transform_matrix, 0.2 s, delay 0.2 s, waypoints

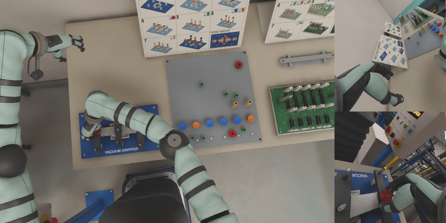R 439 142 61, 0 0 -100, -61 79 0, 31, tips 13 18 105, 20 61 106, 5 61 105. L 662 123 296, 0 0 -100, -49 87 0, 50, tips 13 -8 105, 20 -71 106, 5 -71 106. Base. Camera 308 -125 1042, 17 -2 -99, -15 -99 0
right matrix: -0.792 -0.611 0.000 0.439 -0.611 0.792 -0.003 0.142 0.002 -0.003 -1.000 0.061; gripper: 0.031; thumb: 0.013 0.018 0.105; index: 0.020 0.061 0.106; middle: 0.005 0.061 0.105
left matrix: -0.873 -0.489 0.003 0.662 -0.489 0.873 0.000 0.123 -0.003 -0.001 -1.000 0.296; gripper: 0.050; thumb: 0.013 -0.008 0.105; index: 0.020 -0.071 0.106; middle: 0.005 -0.071 0.106
base: 0.000 0.000 0.000

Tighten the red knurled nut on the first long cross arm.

right matrix: -0.883 -0.470 0.004 0.439 -0.470 0.883 -0.003 0.143 -0.003 -0.004 -1.000 0.061; gripper: 0.009; thumb: 0.013 0.028 0.103; index: 0.019 0.054 0.104; middle: 0.005 0.055 0.104
left matrix: -0.873 -0.487 0.000 0.662 -0.487 0.873 0.004 0.124 -0.001 0.003 -1.000 0.296; index: 0.020 -0.071 0.105
